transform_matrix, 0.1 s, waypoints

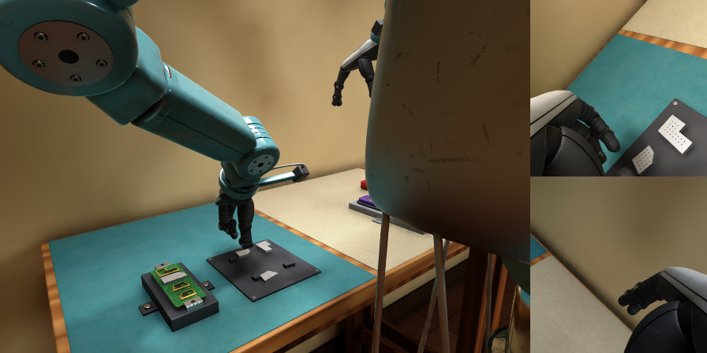R 491 -285 267, 0 0 -100, 100 0 0, 96, tips 15 -12 123, 21 106 124, 4 106 125. L 453 79 32, -2 0 -100, -99 15 2, 12, tips 18 -28 106, 18 -66 108, 6 -44 74. Base. Camera -50 381 318, 78 -57 -26, -60 -80 -3
right matrix: 0.000 1.000 0.000 0.491 1.000 0.000 -0.001 -0.285 -0.001 0.000 -1.000 0.267; gripper: 0.096; thumb: 0.015 -0.012 0.123; index: 0.021 0.106 0.124; middle: 0.004 0.106 0.125
left matrix: -0.146 -0.989 -0.015 0.453 -0.989 0.146 0.003 0.079 -0.001 0.015 -1.000 0.032; gripper: 0.012; thumb: 0.018 -0.028 0.106; index: 0.018 -0.066 0.108; middle: 0.006 -0.044 0.074
base: 0.000 0.000 0.000

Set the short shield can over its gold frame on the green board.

right matrix: 0.000 1.000 0.000 0.491 1.000 0.000 -0.001 -0.285 -0.001 0.000 -1.000 0.266
left matrix: -0.152 -0.988 -0.005 0.456 -0.988 0.152 -0.001 0.072 0.002 0.005 -1.000 0.018; index: 0.018 -0.066 0.109
